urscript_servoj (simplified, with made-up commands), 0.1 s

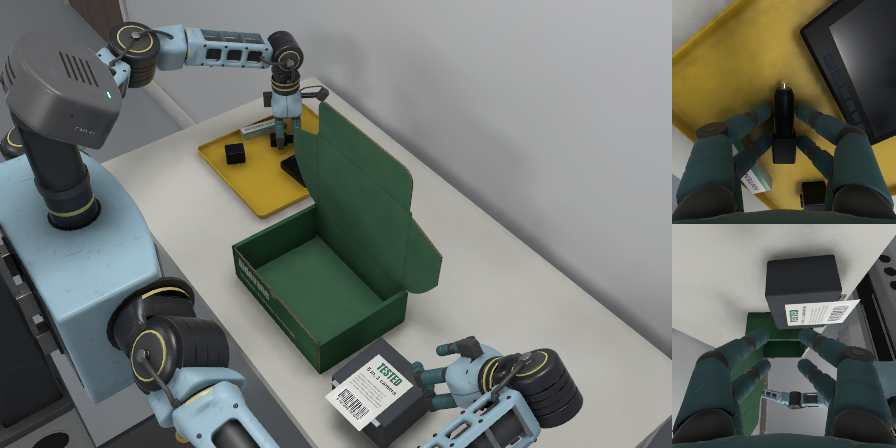R joints 137 97 -126 95 -50 98 7, 377 -390 164, 0 69 -72, -100 0 0, 29, tips 19 -23 131, 19 23 131, -19 23 131, -19 -23 131. L joints 99 37 -118 58 -71 75 -104, 595 321 19, 0 0 -100, -51 -86 0, 24, tips 19 19 131, 19 -21 131, -19 -21 131, -19 21 131. Torso joints 578. Base. Camera -68 -738 1020, 42 56 -72, 80 -60 1
right: servoj([2.3914, 1.6914, -2.2012, 1.6588, -0.8680, 1.7115, 0.1259])
right: rq_move(188)
right: set_thumb([0.019, -0.023, 0.131])
right: set_index([0.019, 0.023, 0.131])
right: set_middle([-0.019, 0.023, 0.131])
right: set_ring([-0.019, -0.023, 0.131])
left: servoj([1.7326, 0.6493, -2.0658, 1.0182, -1.2430, 1.3097, -1.8165])
left: rq_move(201)
left: set_thumb([0.019, 0.019, 0.131])
left: set_index([0.019, -0.021, 0.131])
left: set_middle([-0.019, -0.021, 0.131])
left: set_ring([-0.019, 0.021, 0.131])
set_torso([0.578])
set_base([0.000, 0.000, 0.0000])

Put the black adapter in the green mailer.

left: rq_move(219)
left: set_thumb([0.019, 0.014, 0.131])
left: set_index([0.019, -0.017, 0.131])
left: set_middle([-0.019, -0.017, 0.131])
left: set_ring([-0.019, 0.017, 0.131])
